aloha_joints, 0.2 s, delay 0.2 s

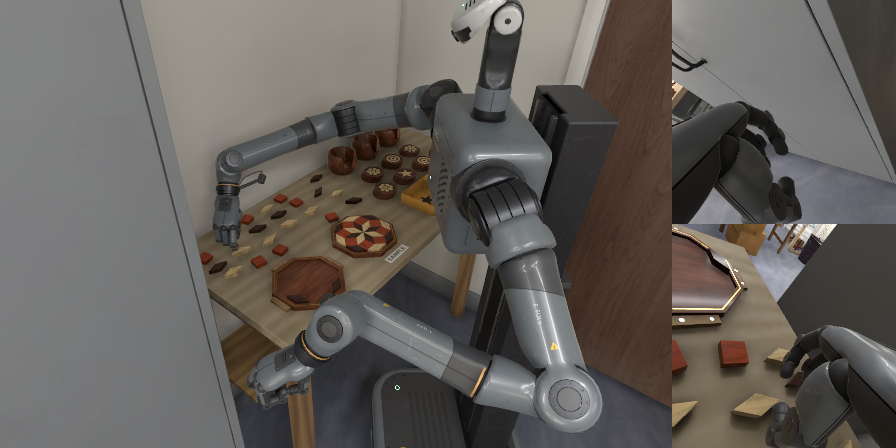R joints 56 45 -57 69 106 -64 -65, 635 -154 44, 0 2 -100, 6 100 2, 15, tips 17 24 108, 26 68 109, 6 44 74, -13 40 67. L joints -21 53 0 135 26 -70 42, 446 364 106, 0 1 -100, -98 -18 -1, 13, tips 17 -26 108, 26 -67 109, 6 -44 74, -13 -40 67. Torso joints 686. Base. Camera 331 872 868, 2 -80 -59, -100 -1 -1
[-0.366, 0.929, 0.005, 2.357, 0.457, -1.222, 0.726, 0.13, 0.017, -0.026, 0.108, 0.026, -0.067, 0.109, 0.006, -0.044, 0.074, -0.013, -0.040, 0.067, 0.977, 0.779, -0.993, 1.196, 1.846, -1.117, -1.142, 0.15, 0.017, 0.024, 0.108, 0.026, 0.068, 0.109, 0.006, 0.044, 0.074, -0.013, 0.040, 0.067, 0.686, 0.000, 0.000, 0.000]

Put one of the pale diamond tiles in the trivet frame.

[-0.365, 0.929, 0.004, 2.356, 0.458, -1.222, 0.726, 0.13, 0.017, -0.026, 0.108, 0.025, -0.067, 0.109, 0.006, -0.044, 0.075, -0.013, -0.040, 0.067, 0.991, 0.760, -0.996, 1.138, 1.861, -1.136, -1.186, 0.16, 0.017, 0.025, 0.108, 0.026, 0.068, 0.109, 0.006, 0.044, 0.074, -0.013, 0.040, 0.066, 0.686, 0.000, 0.000, 0.000]
